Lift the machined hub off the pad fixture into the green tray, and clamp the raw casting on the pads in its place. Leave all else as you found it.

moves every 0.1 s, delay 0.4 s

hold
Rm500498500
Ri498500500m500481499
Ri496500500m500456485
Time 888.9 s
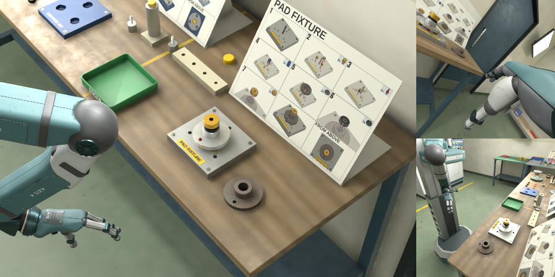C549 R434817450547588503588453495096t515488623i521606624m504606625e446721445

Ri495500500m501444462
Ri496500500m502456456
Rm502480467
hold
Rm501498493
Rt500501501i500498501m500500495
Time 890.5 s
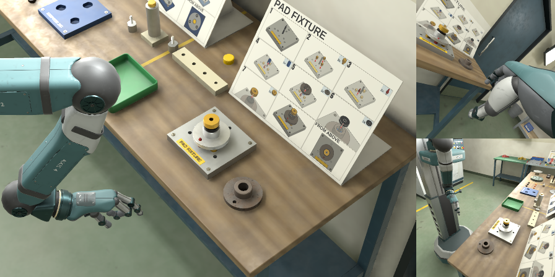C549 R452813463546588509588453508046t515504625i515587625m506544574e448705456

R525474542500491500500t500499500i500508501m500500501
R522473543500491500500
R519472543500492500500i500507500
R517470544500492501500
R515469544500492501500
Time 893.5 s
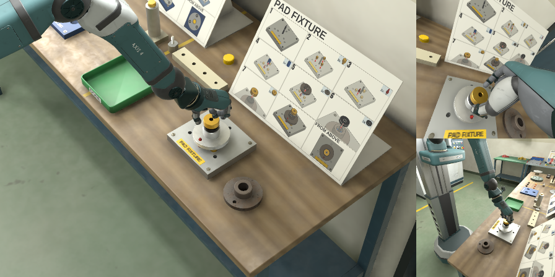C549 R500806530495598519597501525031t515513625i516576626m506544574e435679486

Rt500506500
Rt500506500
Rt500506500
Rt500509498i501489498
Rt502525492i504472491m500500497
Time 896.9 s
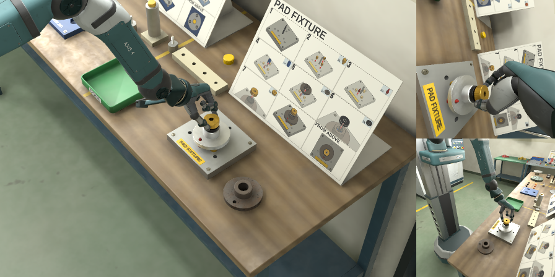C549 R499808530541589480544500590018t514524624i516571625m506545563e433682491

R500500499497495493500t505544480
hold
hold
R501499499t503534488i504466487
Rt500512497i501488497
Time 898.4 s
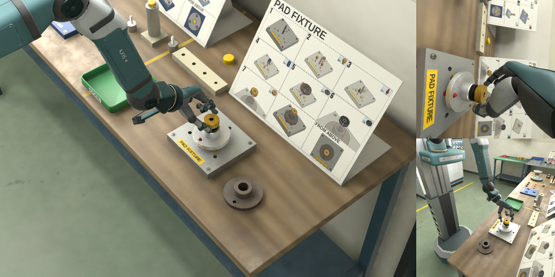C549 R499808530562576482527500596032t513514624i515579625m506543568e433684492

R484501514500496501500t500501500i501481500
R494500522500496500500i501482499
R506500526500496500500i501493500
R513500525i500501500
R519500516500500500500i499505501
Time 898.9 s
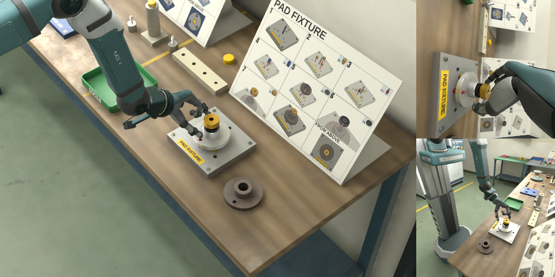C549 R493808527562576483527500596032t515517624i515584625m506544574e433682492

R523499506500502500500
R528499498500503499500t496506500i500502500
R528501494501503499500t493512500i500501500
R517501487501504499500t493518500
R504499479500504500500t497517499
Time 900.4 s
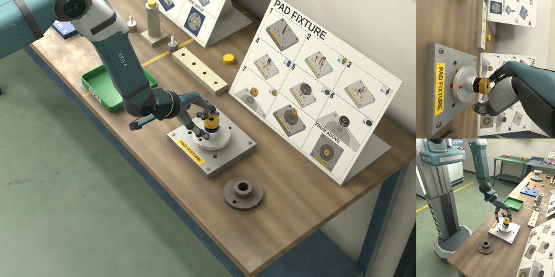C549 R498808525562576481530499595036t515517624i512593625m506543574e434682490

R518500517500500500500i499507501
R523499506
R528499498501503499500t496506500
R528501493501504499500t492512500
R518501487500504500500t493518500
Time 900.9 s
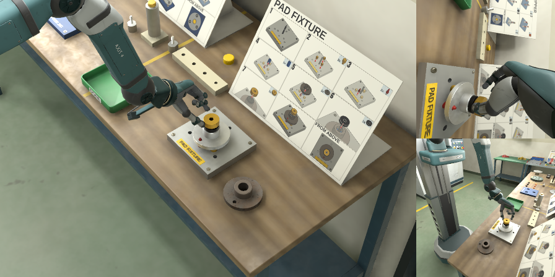C549 R495808536562577485523501597029t517514624i516572625m506543574e431684495

R504499480500503500500t496516499
R493498475500503499500t499507499
R487499475t501499500
R481500484t502496501
R477500494500499500500t502495501
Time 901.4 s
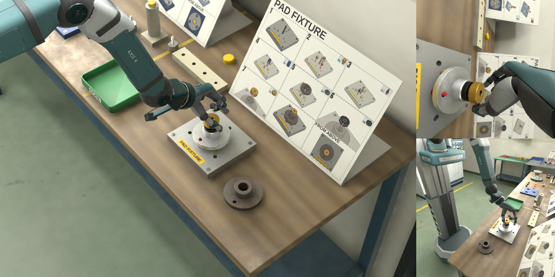C549 R506808531561577481529501596027t513518624i516576625m506543574e434687492

R472501503500497501500i501493500
R470501510499495501500i503485500
R477500517499495501500i503478500
R491500524500495500500i502478499
R505501527500496500500i501489499
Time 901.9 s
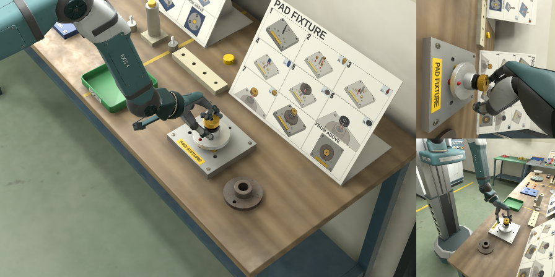C549 R499808524562576481531499595035t514518625i513592625m506543574e434682490

R513501526i499502500
R518499517i499506501
R523499507500502500500
R528500498501503499500t496507499i500503500
R528501493501504499500t493513499
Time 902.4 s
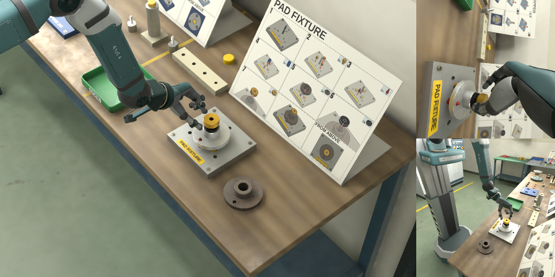C549 R494808534563576485523500597025t515517625i516570624m506543574e431683495

R517501487500504499500t494518499i500501500
R504499480500504500500t497517499
R493498475500503500500t500508499
R487499475500502500500t501499500
R481500483t502495501
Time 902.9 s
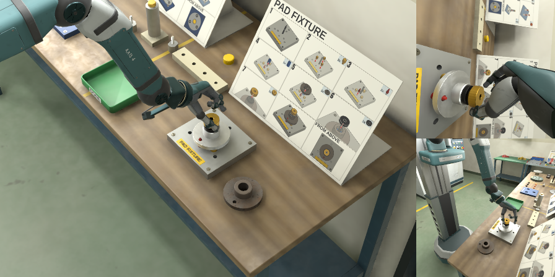C549 R505808533562576482528500596034t515511624i515576625m506543574e433687493

R477500494500499500500
R472501503500497500500t501497501i501493500
R470501510499495500500i503485500
R477500518499495500500i504478500
R491500524500495500500i503477499
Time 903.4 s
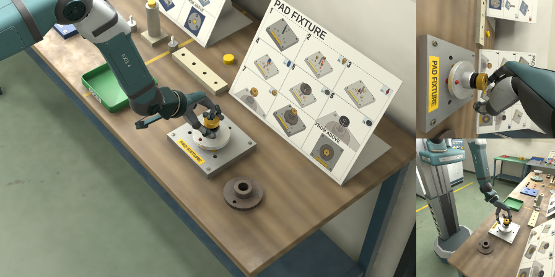C549 R501807524561576480531500595031t514519624i513586625m506543574e434683489

R505501527500496500500i502489499
R512501525i500502501
R518499517i499506501
R523499507500502500500i499506501
R528499498501503500500
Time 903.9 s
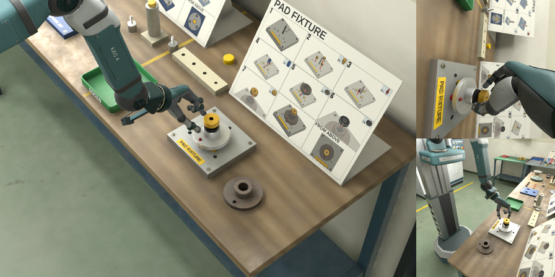C549 R492807532563576484524500597025t515517625i516571625m506543574e431682494

R528501493501504499500t493512499
R518501487500503499500t493518499i500501500
R505500481500503500500t496517499
R499498485t499507500
R500499492500501500500t502499501
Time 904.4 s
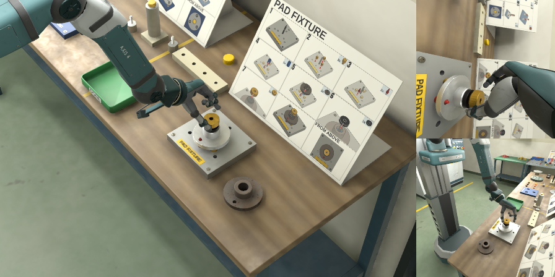C549 R502807534562577483527500596040t518505625i515576626m506543574e432685494

Rt502495501
hold
R498500498t501497500
R493500490500501500500
R488501483
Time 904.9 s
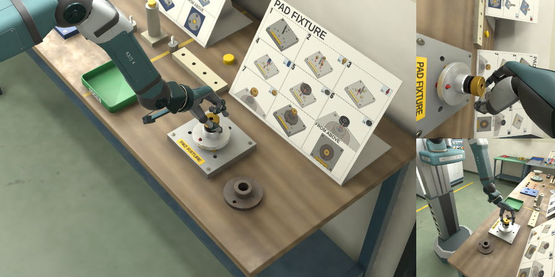C549 R505807528561576480530500595024t514521624i515577626m506543574e434685490

R481501486
R476501494500499500500
R471502503500497500500i501493500
R470501510500495500500i503485500
R478500518500495500500i504478500
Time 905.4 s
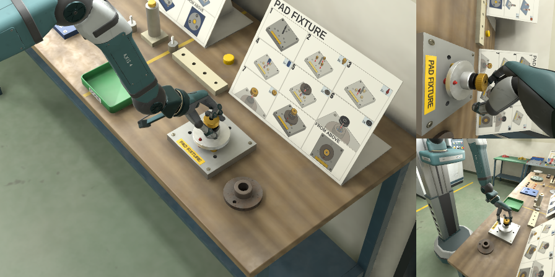C549 R502807524562576480531500595030t515517625i515580626m506543574e435684489

R491500524500495501500i503478499
R505500527500496501500i501490499
R512500526i499502500
R518500517i499506501
R523499506500501500500i499506501
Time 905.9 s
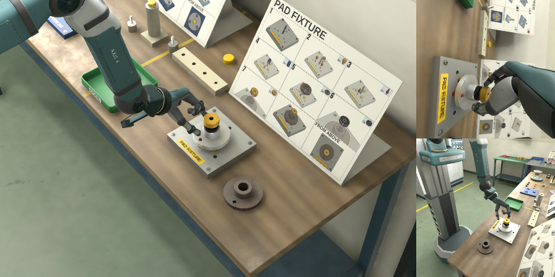C549 R492807529563576484526499597028t515517625i516576625m506543574e432681493

R528499498500503499500t496506499
R529501493501503499500t492512499
R518501487501503499500t492518499
R504500480500504499500t496517499
R492499475500503500500t499508500
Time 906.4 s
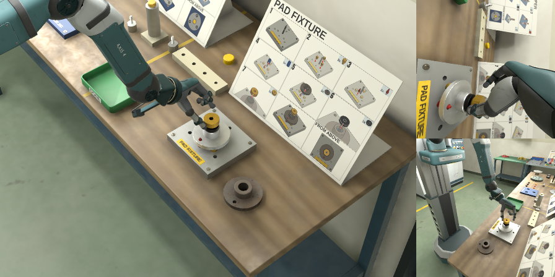C549 R499807535562577483525501597040t522505625i515576626m506543574e431685495

R487499475500502500500t502499501
R482500484t502495501
R477501494500499500500
R471502503499497501500t501497500
R470500510499495501500i503486500
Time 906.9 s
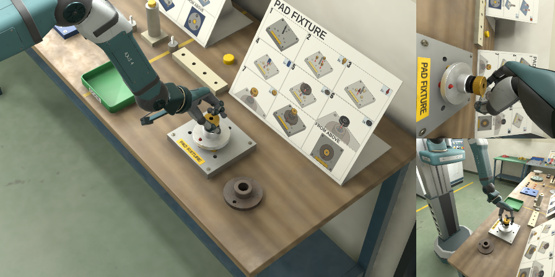C549 R503807526561576480531500595023t513522624i515576626m506543574e435685490

R478500517500495500500i504479500
R492500524500495500500i502479499
R505501527500496500500i501491499
R513500526i499502500
R519500516i499506501
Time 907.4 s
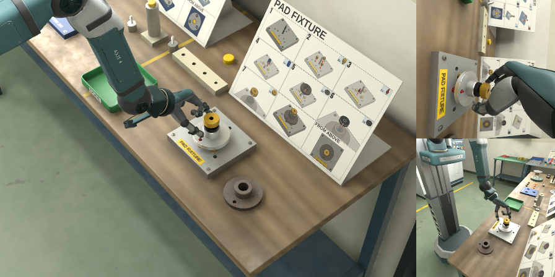C549 R493807527562576482527500596032t515517624i515585626m506543574e433681492

R523499506500501500500
R528500498500503500500t496506500
R528501494501504499500t493512500
R518501488501504499500t493518500
R504499480500504499500t496517499
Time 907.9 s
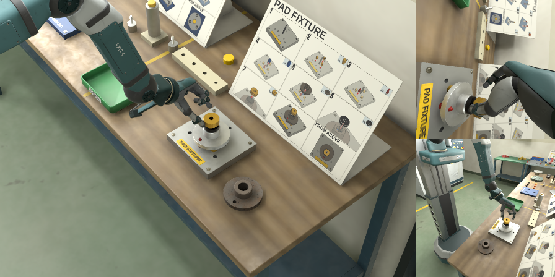C549 R497807536563576484524501597035t520509625i515575625m506543574e431684495

R492498475500503500500t499510499
R487499475500502500500t501500500
R482501484t502495501
R477501493500499500500
R471501503499497500500
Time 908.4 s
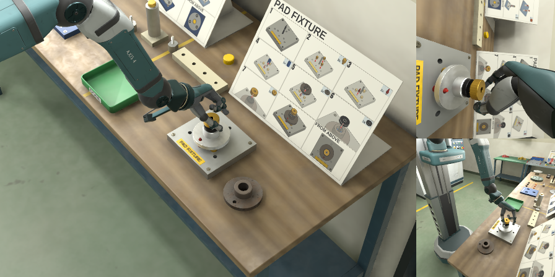C549 R505807529562576481530500595024t513521624i515576626m506543574e434686491

R470500510499495500500t501498500i503486500
R478500518499495500500i504479500
R491501524500495501500i503479499
R505501527500496501500i501491499
R513500526i500502500
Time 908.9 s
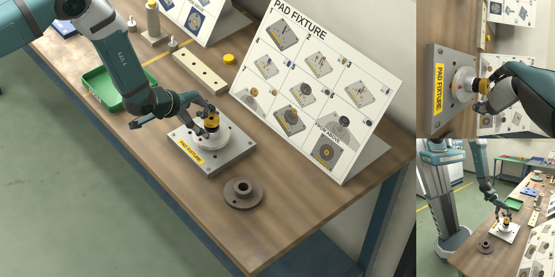C549 R496807526562576482529500596035t514517625i513592625m506543574e434681490

R519499517500500500500i499506501
R523499506
R528500498501503499500t495507499
R528501493501504499500t492513499
R518501487501504499500t493519499
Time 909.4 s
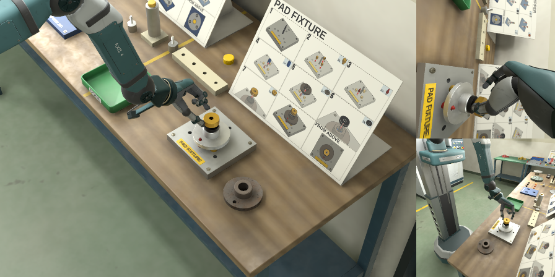C549 R495807537562577485523501597030t517513625i516573625m506543574e431683495

R504499480500503499500t497517499
R492499475500503500500t500508500
R487499475500502500500t502499501
R482500483t502495501
R476501494500499500500
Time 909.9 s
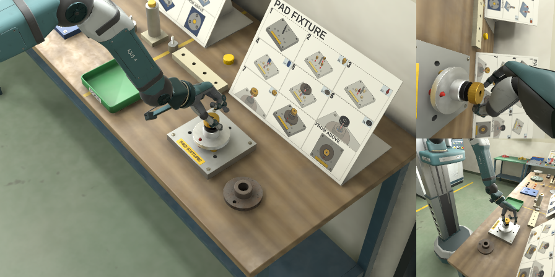C549 R506808532562576481529500596027t513518624i515576626m506543574e434686492

R471501503499497501500
R470500510499495501500i503485500
R479500518499495500500i503479500
R492501524500495500500i502479499
R505501527500496500500i501491499
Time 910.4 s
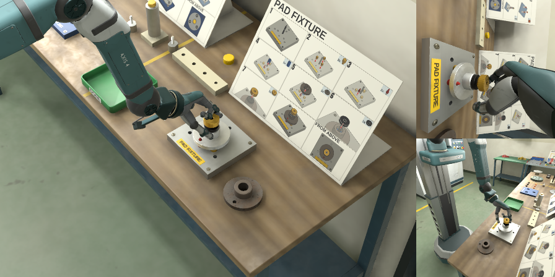C549 R499807524562576481531499595034t515518625i512592625m506543574e434682490

R512500525i500502500
R518499517i499506501
R523499507500502500500
R528500498501503500500
R528501493501504499500t493513499
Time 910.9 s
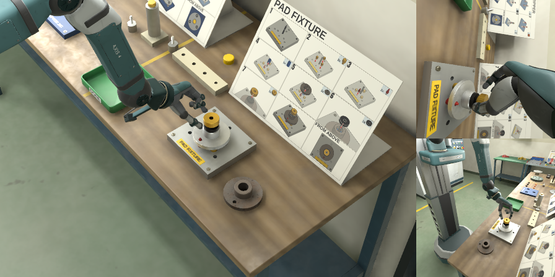C549 R494807535563576485523500597025t515517625i516571625m506543574e431682495

R518501488500503499500t494518499
R505500481500503499500t497517499
R499499484
R500499492500501500500t501499500
Rt502495501
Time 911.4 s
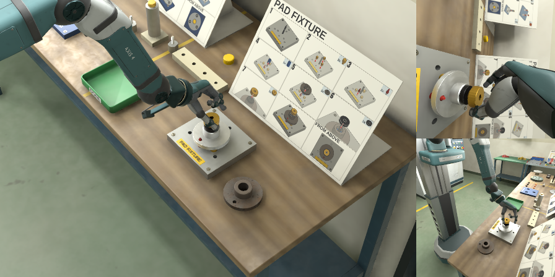C549 R505807533562577482528500596034t515510624i515576626m506543574e433686493

hold
R498500498
R493500490500501500500
R488500483500502500500
R481500485500501500500
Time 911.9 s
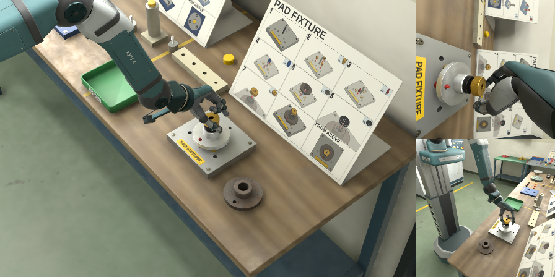C549 R506807529562576480530500595026t514519624i515576626m506543574e434685490

R476501493500499500500
R471502503500497500500
R470501511499495501500i503485500
R477500518499495501500i504478500
R491500524500495500500i503478499
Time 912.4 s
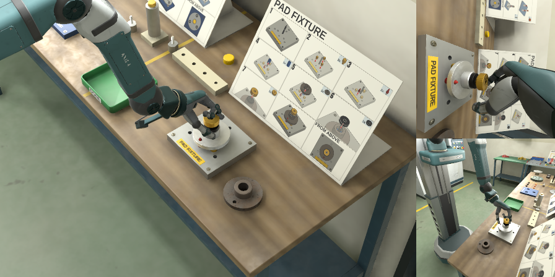C549 R501807524562576480531500595032t515517625i513586625m506543574e434682489

R505501527500496500500i502489499
R512501526i500502500
R518499517i499506501
R523498507500501500500
R528499498501503499500t495506499i499503500
